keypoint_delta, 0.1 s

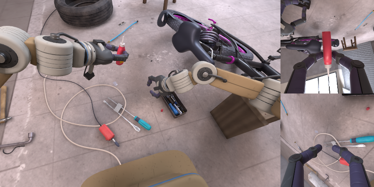R 53 567 360, -38 83 41, 36 54 -76, 22, tips 0 -20 146, 0 19 147. L -70 333 367, 46 57 68, -81 -6 59, 14, tips 0 16 145, 0 -15 146. Camera 851, 0 87 50, 100 0 0

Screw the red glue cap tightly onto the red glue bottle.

R508552501509508498540509509t500500500i500500500 L500505498502493501477501516t500486494i500521490
